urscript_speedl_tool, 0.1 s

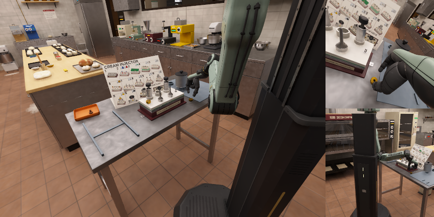R 166 469 936, -15 99 -8, -49 0 87, 24, tips 20 26 148, 20 86 150, 7 52 90, -13 48 80. Base. Camera 535, -3 53 85, 100 6 0

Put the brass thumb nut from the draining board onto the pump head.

speedl(in_tool([-0.012, 0.001, 0.061, 0.00, 0.00, 0.00]), a=5)
rq_move(202)
set_thumb([0.000, 0.000, 0.000])
set_index([0.000, 0.000, 0.000])
set_middle([0.000, 0.000, 0.000])
set_ring([0.000, 0.000, 0.000])
set_base([0.000, 0.000, 0.00])
